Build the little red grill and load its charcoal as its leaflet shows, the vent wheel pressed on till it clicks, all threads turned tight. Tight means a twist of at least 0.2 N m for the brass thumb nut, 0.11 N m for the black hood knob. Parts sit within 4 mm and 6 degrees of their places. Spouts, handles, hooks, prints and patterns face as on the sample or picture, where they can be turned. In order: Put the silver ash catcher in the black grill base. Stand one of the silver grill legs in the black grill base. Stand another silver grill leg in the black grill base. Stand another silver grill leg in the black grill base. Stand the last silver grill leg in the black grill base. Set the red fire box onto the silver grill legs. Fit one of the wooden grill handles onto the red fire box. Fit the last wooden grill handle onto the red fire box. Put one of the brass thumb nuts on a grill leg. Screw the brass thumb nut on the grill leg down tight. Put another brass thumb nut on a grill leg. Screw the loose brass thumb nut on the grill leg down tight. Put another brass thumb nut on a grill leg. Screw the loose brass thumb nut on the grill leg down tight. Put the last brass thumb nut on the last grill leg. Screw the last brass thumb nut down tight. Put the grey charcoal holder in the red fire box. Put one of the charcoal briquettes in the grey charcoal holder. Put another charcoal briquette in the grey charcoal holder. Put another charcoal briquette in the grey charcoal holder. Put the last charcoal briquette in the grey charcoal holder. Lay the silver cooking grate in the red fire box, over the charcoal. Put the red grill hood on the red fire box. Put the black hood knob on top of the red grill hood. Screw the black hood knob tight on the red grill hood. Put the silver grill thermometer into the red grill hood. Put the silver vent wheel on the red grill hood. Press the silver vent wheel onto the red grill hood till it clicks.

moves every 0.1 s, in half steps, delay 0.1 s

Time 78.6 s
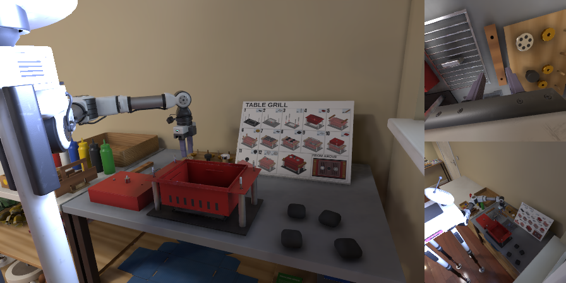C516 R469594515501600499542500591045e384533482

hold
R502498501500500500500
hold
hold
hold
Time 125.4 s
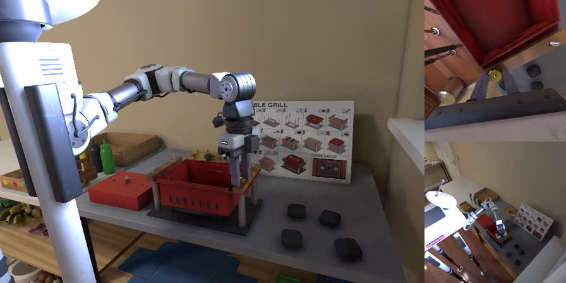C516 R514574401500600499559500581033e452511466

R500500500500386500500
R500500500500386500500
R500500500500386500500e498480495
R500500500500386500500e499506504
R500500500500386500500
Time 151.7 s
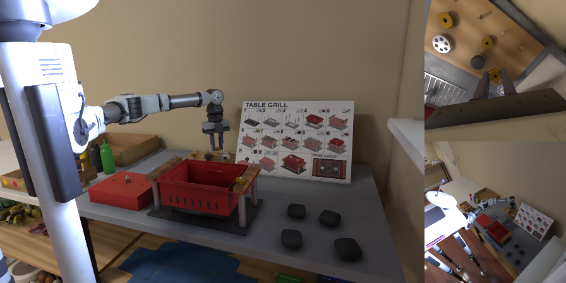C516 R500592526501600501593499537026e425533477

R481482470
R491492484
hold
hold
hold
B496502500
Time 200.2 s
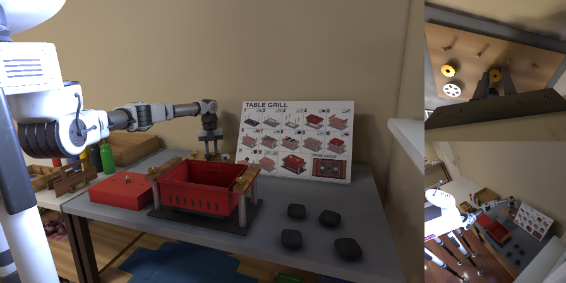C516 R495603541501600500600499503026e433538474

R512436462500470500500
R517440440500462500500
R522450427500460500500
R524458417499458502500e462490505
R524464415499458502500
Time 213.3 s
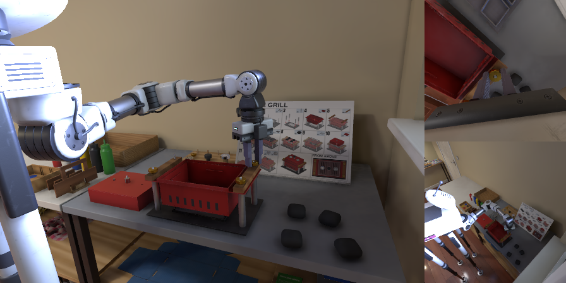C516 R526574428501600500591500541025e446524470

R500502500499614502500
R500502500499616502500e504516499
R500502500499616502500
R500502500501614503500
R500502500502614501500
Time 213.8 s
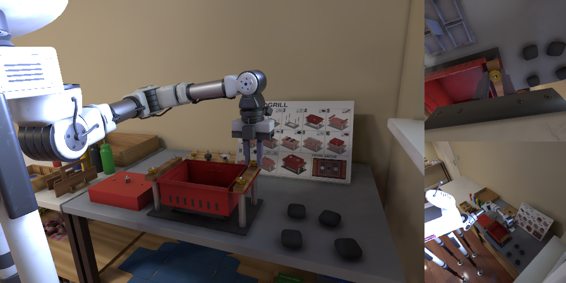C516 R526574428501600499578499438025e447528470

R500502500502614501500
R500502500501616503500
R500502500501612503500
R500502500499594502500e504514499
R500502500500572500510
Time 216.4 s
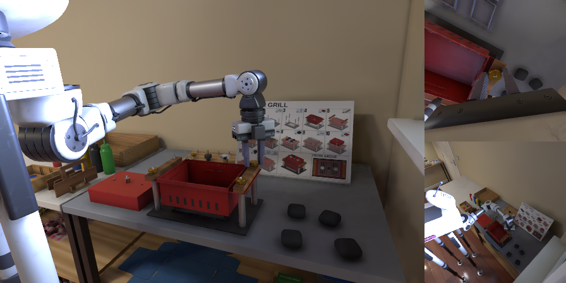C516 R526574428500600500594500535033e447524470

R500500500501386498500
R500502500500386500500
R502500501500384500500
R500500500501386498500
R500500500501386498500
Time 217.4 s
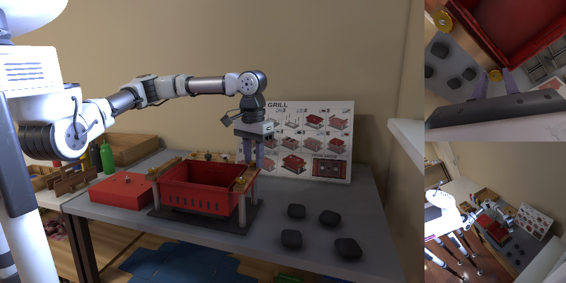C516 R526574428500600500430500572033e446518469

R500500500500384500500
R500500500501386498500
R500498500501386498500
R500500500498388499500
R502500501498404499500
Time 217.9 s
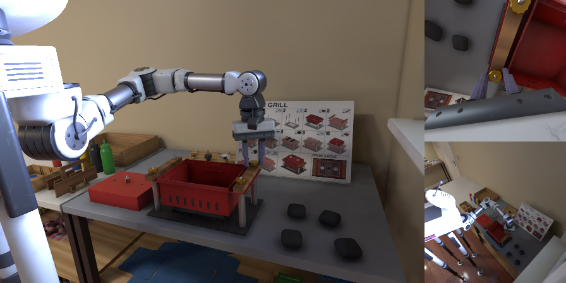C516 R526574428500600500402500481033e445512468

R500500500500428500500
R500498500502460501500
R498500499500484500500
R500500500
R500500500500500500467
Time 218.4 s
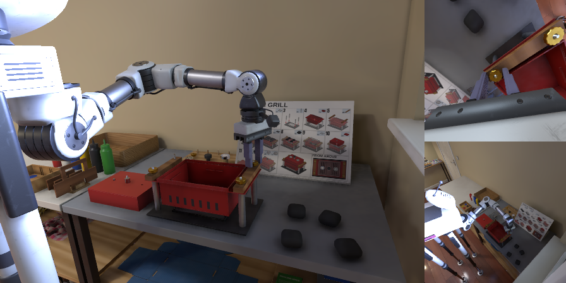C516 R526574428500600500425500434033e445508467

hold
hold
hold
hold
hold
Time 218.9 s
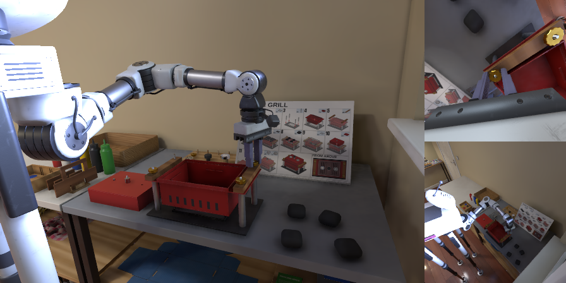C516 R526574428500600500425500434027e445508467

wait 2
R500500500500544500500
R500500500500588500500
R500500500500614500500e499528508
R500500500500614500500
R500502500499614502500
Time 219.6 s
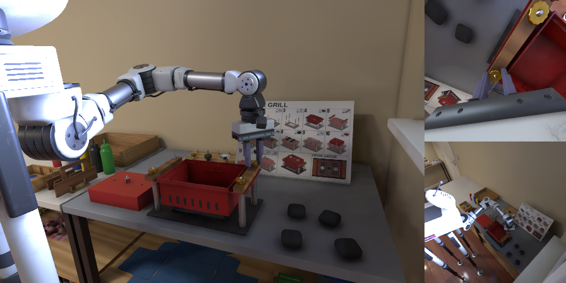C516 R526574428501600500403501476026e445511468

R500502500499614502500
R500502500499614502500
R502502501500614500500e505528504
R502502501500616500500
R502502501500616500500
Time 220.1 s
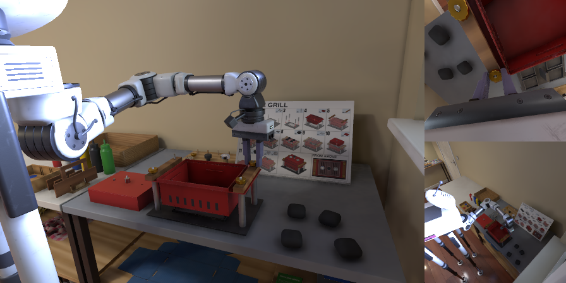C516 R526574428501600499426501567026e445517469

R502502501500614500500
R502502501500614500500
R502502501502614501500
R502502501502616501500
R500502500500616500500e504522501
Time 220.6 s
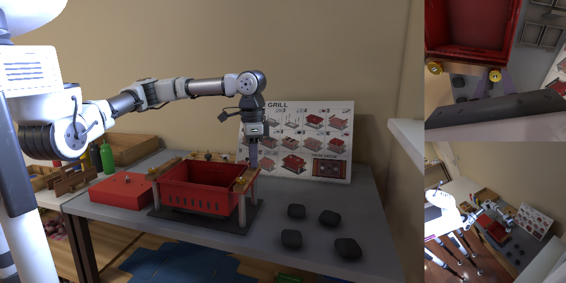C516 R526574428500600499516500599026e446521470

R500502500500614500500
R500502500500614500500
R500502500499614502500
R500502500499616502500
R501502498499616502500
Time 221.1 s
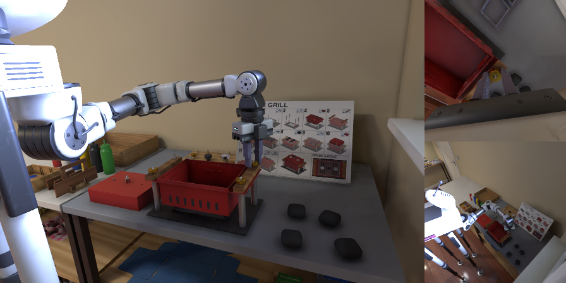C516 R526574428501600500591500541026e446525470

R501502498499614502500
R500502500499614502500
R500502500501614503500e504516499
R500502500502616501500
R500502500502616501500
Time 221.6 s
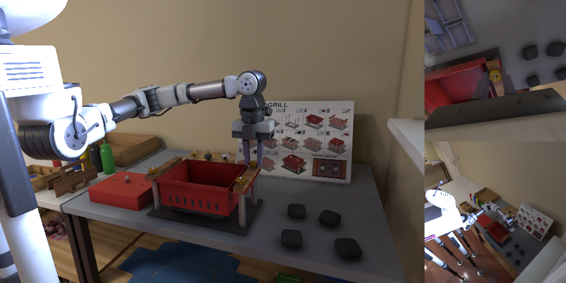C516 R526574428501600500584499446026e447527470

R500502500499614502500
R500502500499614502500
R500502500501612503500
R500502500500596500500
R500502500500572500510
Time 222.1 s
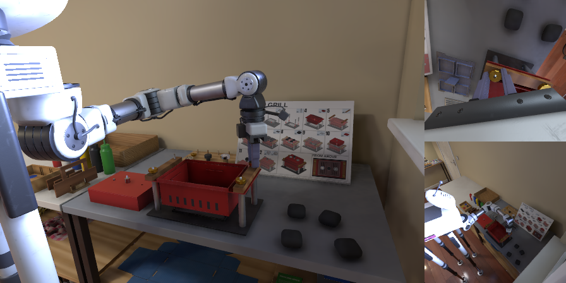C516 R527574428500600500502500400026e447529470

R500502500500542500507
hold
hold
hold
hold
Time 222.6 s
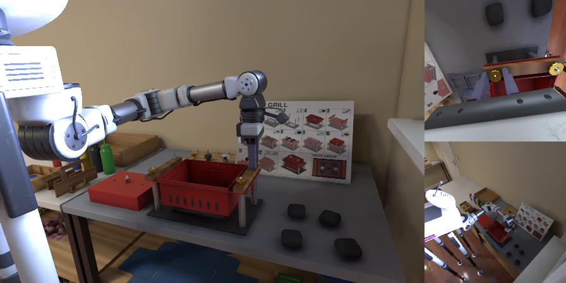C516 R527575428500600500468500405033e447530470

hold
hold
R500500500500456500500e500502500
R500500500500412500500
R500500500501386498500
R500498500501386498500
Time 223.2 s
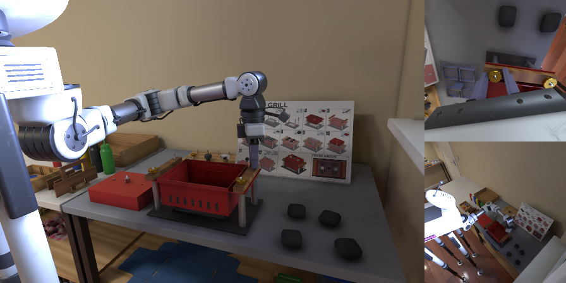C516 R527575428500600500505500400033e447530470

R498500499500386500500
R500500500500386500500e500496500
R500500500500384500500
R500500500500384500500
R500500500500386500500
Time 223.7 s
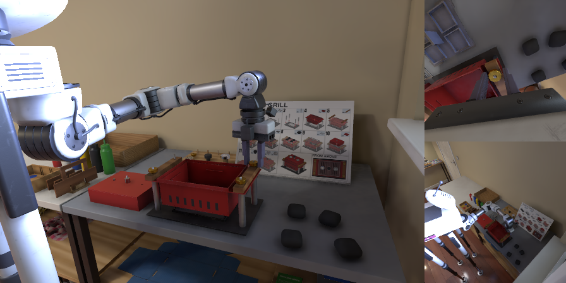C516 R526575428500600500591500459033e447527470

R500500500501386498500
R500500500501386498500
R500500500501386498500
R500500500500386500500e500496500
R500500500500384500500
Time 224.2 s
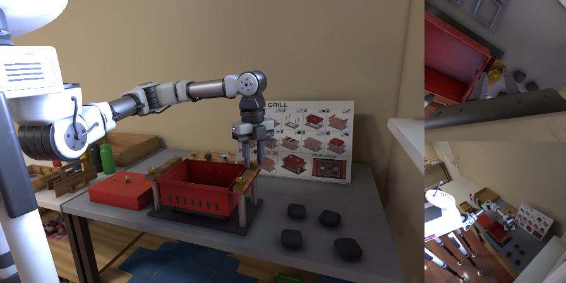C516 R526575428500600500590500544033e447524470

R500500500498384499500
R500500500501386498500
R500500500501386498500
R500500500501386498500
R500500500500386500500
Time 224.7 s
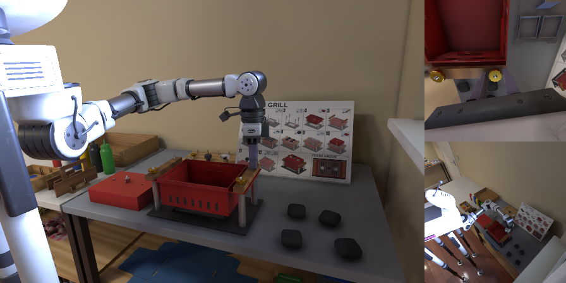C516 R526575428501600500512500599033e446522470

R500500500500386500500
R502500501500386500500
R500498500501384498500
R500500500501384498500
R500500500501386498500e499488497
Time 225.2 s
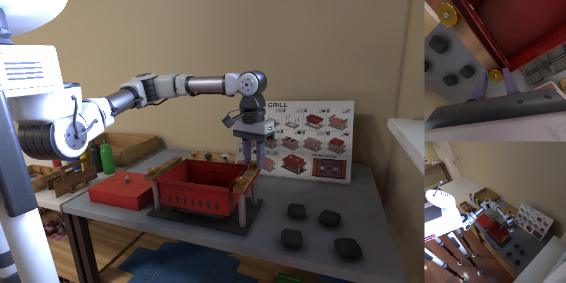C516 R526575428501600500423500564033e446517469

R500500500500386500500
R500500500498386499500
R500498500500386500500
R500500500500388500500
R500500500501404498500
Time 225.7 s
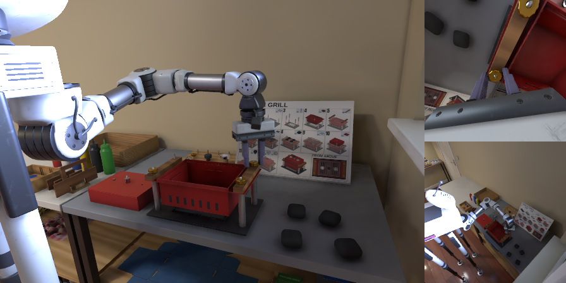C516 R526575428500600500404500472033e445513468

R500500500501428498500
R500500500500460500500
R500500500500484500500
R500500500
R500500500500500500467
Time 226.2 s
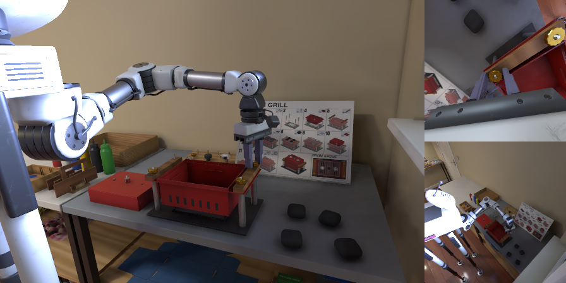C516 R526575428501600500425500433033e445509467

hold
R500500500
hold
hold
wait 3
R500500500500544500500
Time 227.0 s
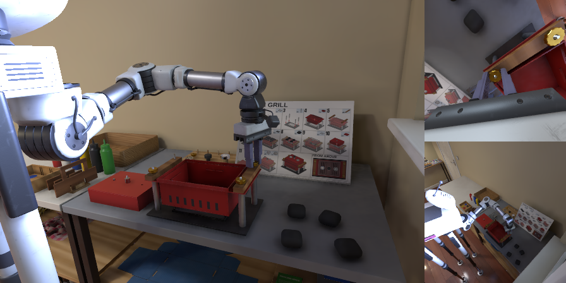C516 R526575428500600500425500434026e445509468

R500500500500588500500
R500500500500614500500e502528507
R500500500499614502500
R500500500499614502500
R500500500499614502500
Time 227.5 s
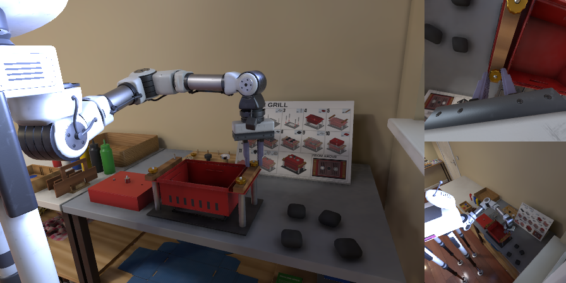C516 R526575428501600500400501505026e445513469

R500500500500616500500
R502500501500616500500
R502500501500614500500e503524503
R502500501500614500500
R502500501500614500500
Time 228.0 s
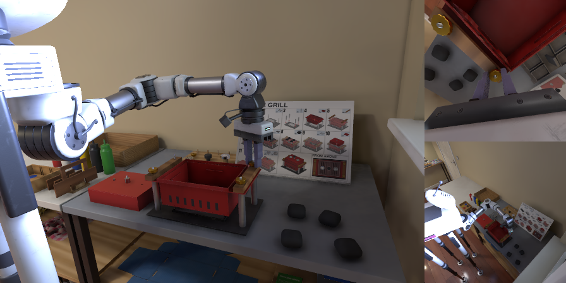C516 R526575428501600499458501591026e446520470

R500500500502616501500
R502500501502616501500
R500500500501614503500
R500500500499614502500e504522501
R500500500500614500500
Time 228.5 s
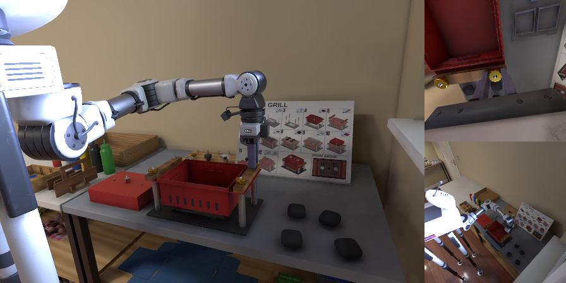C516 R526575428500600500553500585026e446523470

R500502500500616500500
R500502500500616500500
R500502500499614502500
R500502500499614502500
R500502500499614502500
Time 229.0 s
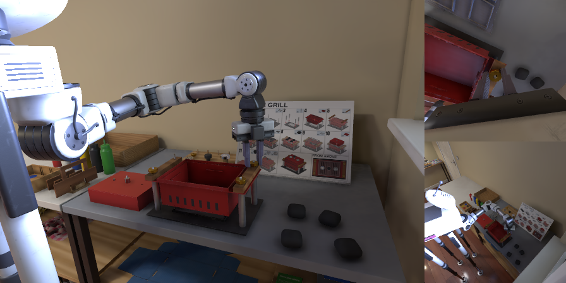C516 R526575428501600500599500513026e446526470

R500502500499616502500
R500502500499616502500
R500502500499616502500e504516499
R500502500501614503500
R500502500502614501500
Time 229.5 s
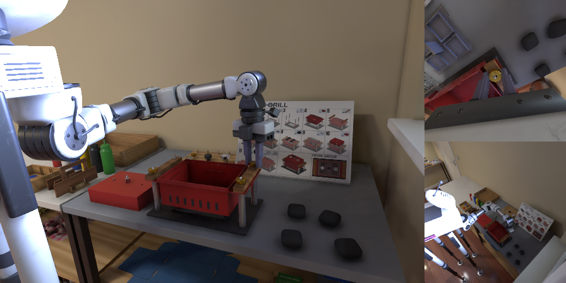C516 R526575428501600499564499424026e447528470

R500502500502614501500
R500502500499612502500
R500502500499596502500
R500502500502572501510
R500502500500542500507
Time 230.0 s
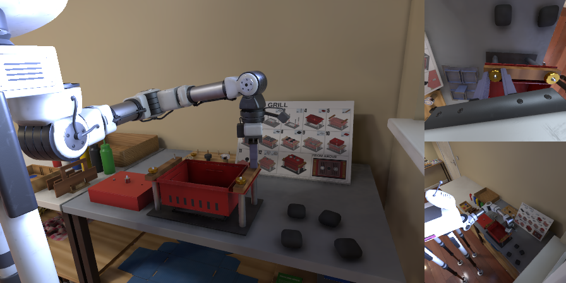C516 R526575428500600500480500402026e447530470

hold
hold
hold
hold
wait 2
R500498500500456500500e500502500
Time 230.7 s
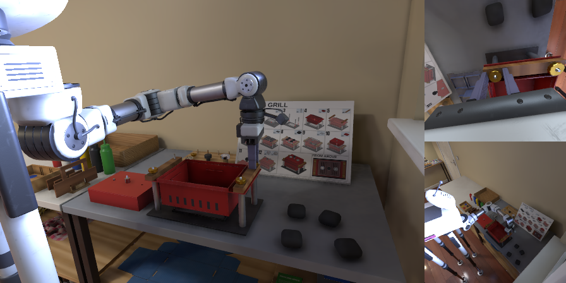C516 R526575428500600500468500405033e447530470

R500498500500412500500
R500500500502386501500
R500500500502386501500
R500500500501386498500e497498501
R500500500501386498500
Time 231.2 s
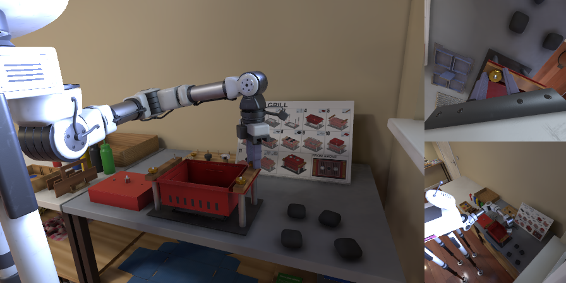C516 R526575428500600500534500406033e448529470

R500500500501386498500
R500500500500386500500
R500500500498384499500
R500500500500384500500
R500500500501386498500
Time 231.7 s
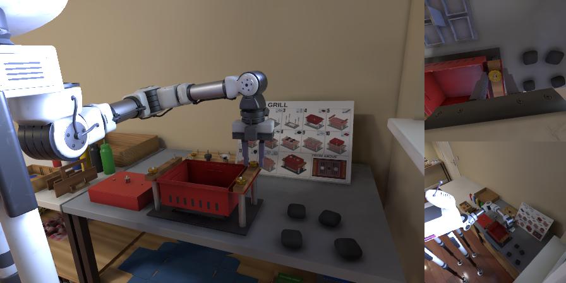C516 R526575428500600500597500477033e447527470

R500500500501386498500
R500500500501386498500
R500500500500386500500
R500500500500386500500e498492499
R500500500498384499500
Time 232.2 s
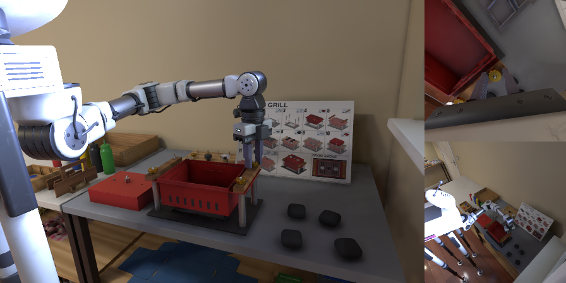C516 R526575428500600500566500575033e447523470

R500500500501384498500
R500498500501386498500
R501500498500386500500
R500500500500386500500e498488499
R500500500500386500500
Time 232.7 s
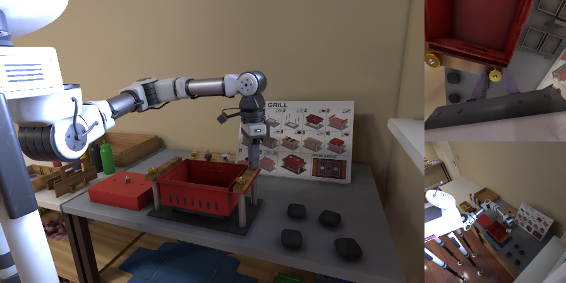C516 R526575428500600500473501596033e446520470

R500500500501386498500
R500500500501384498500
R500500500500384500500
R500500500500386500500e499484497
R500500500500386500500
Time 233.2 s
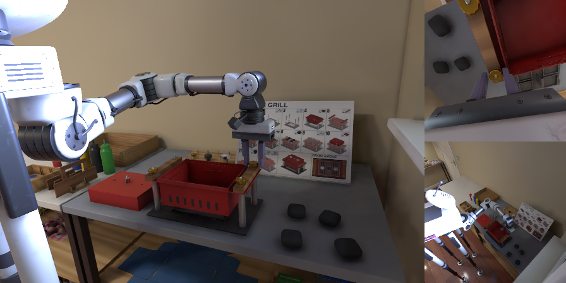C516 R526575428500600500405500530033e446515469

R500500500501386498500
R500500500501388498500
R500500500500406500500
R500498500500428500500
R500500500500458500500
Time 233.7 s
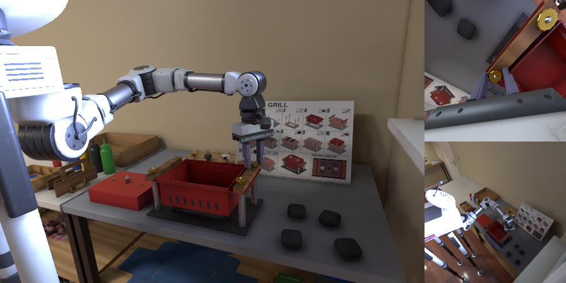C516 R526575428500600500417500444033e445510468

R500500500
hold
R500500500500500500467
hold
R500500500
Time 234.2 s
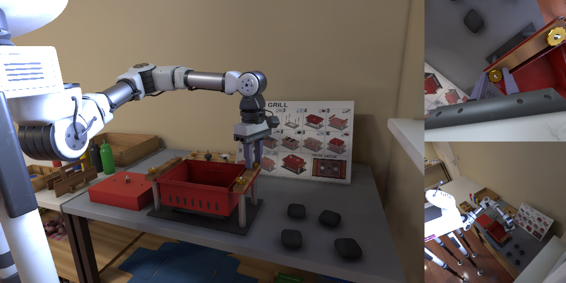C516 R526575428500600500425500433028e445510468

hold
hold
hold
R500500500500546500500
R500500500500592500500e502528507
R500500500500616500500
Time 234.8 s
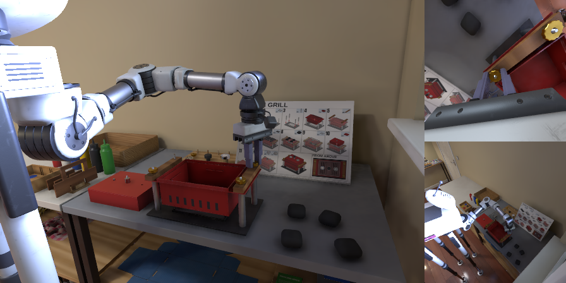C516 R526575428500600500414500449025e445510468

R500500500499616502500
R500500500499616502500
R500500500499618502500
R500500500499618502500
R500500500499618502500
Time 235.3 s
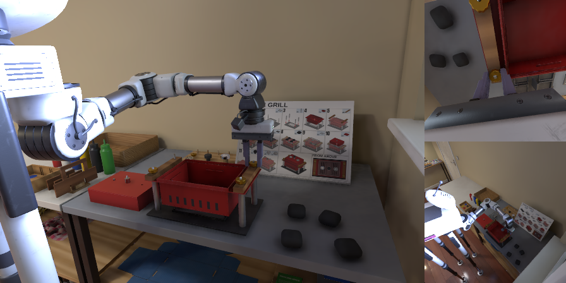C516 R526575428501600500416501555025e445517469

R500500500499618502500
R500500500502618501500e504520501
R502500501502618501500
R502500501500616500500
R500500500500616500500
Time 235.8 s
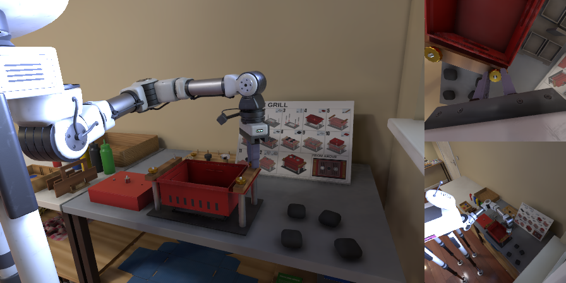C516 R526575428500600500492501600025e446521470

R500500500500618500500
R500500500500618500500
R500500500500618500500
R500500500501618503500e506520500
R500500500501618503500
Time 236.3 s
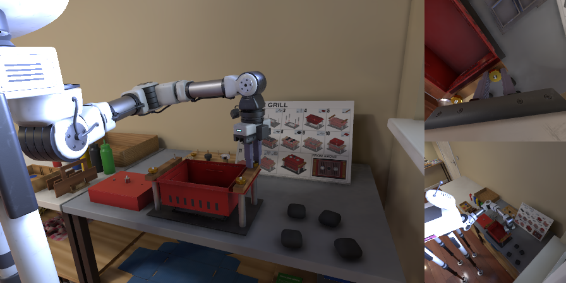C516 R526575428501600499580500560025e446524470

R500500500499618502500
R500500500499618502500
R500500500499618502500
R500500500499618502500
R500500500499618502500
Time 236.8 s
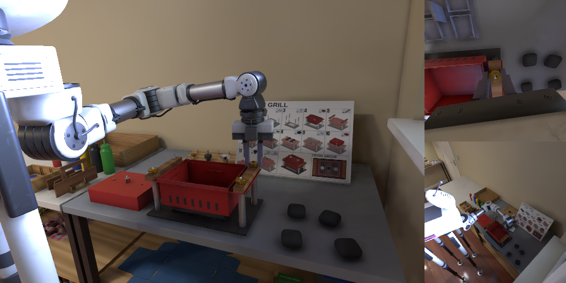C516 R526575429500600500589500455025e447528470

R500502500500616500500
R498502499500600500500
R498502499500578500500
R500500500502546501500
R500500500
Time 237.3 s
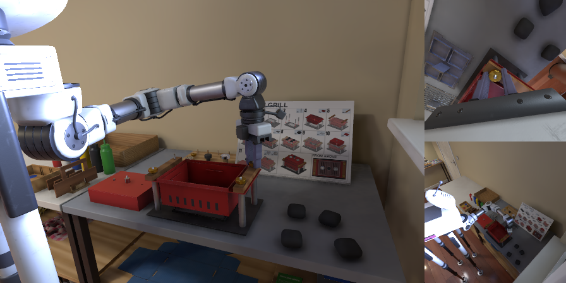C516 R526575428501600500539499408027e447529470

hold
hold
R500500500499502502511
hold
R500500500500502500500
hold
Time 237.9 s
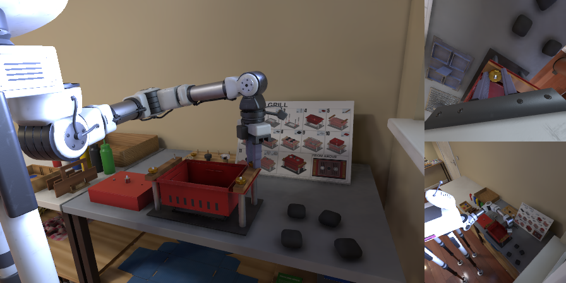C516 R526575428500600500535500406027e447529470

hold
hold
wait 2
R500482500
R497462503e496468499
R490452522500492500500e480452503
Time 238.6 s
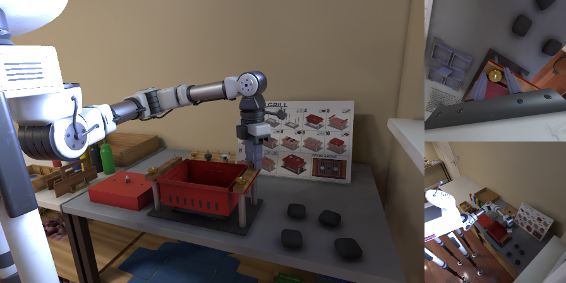C516 R526573428500600500534500406038e447526470

R478458547500484500507e461458509
R466482575500474500500
R458506593500466500500
R452520602500462500500
R452524604500464500500
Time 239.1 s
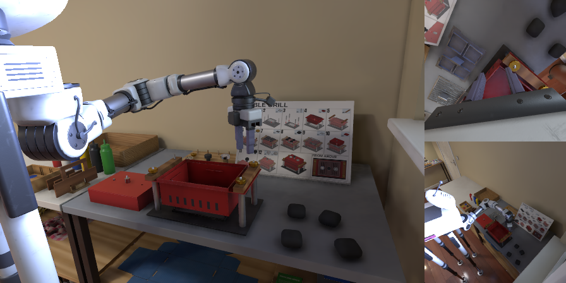C516 R521567442500600500549500413045e437521473

R452524604500464500500
R452526604500464500500
R452526604500464500500
R452526602500464500500
R452526602500462500500
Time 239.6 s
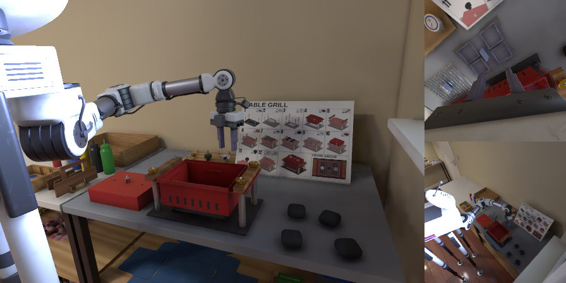C516 R509573468501600500574499433045e419525476

R452526602502462501500
R452526602502464501500
R453526600500464500500
R452526602500464500500
R452526602500464500500
